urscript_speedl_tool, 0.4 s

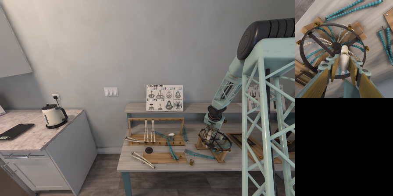R 590 679 698, 27 93 26, -69 -1 73, 31. Base. Camera 881, 0 42 91, 100 0 0

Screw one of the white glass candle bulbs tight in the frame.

speedl(in_tool([-0.001, 0.004, 0.000, 0.23, -0.01, 0.59]), a=5)
rq_move(215)
set_base([0.000, 0.000, 0.000])
